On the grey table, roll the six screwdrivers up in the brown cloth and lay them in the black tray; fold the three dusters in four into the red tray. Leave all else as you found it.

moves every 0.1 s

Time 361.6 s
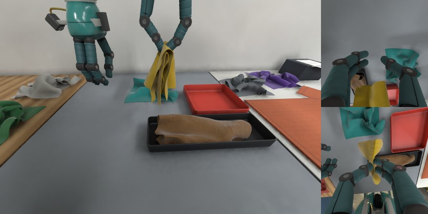C538 R501508316500600500600500497000t500489645i512505647m488506647e569457286 L461527320500600500511500599028t500523645i512478646m488478646e402456276 E500538

hold
hold
hold
hold
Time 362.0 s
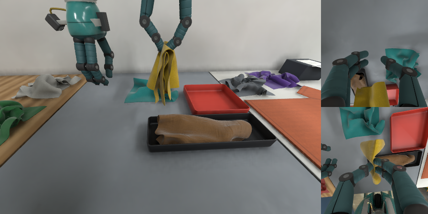C538 R501508317500600500600500497000t500489645i512505647m488506647e569457286 L462527320500600500511500599028t500523645i512478646m488478646e402456276 E500538

hold
hold
hold
hold
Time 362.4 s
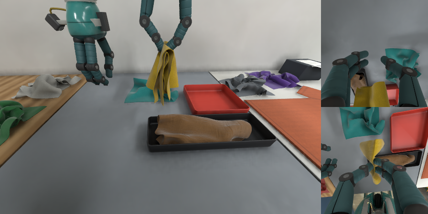C538 R501508317500600500600500497000t500489645i512505647m488506647e569457286 L462527320500600500511500599028t500523645i512478646m488478646e402456276 E500538

hold
hold
hold
hold
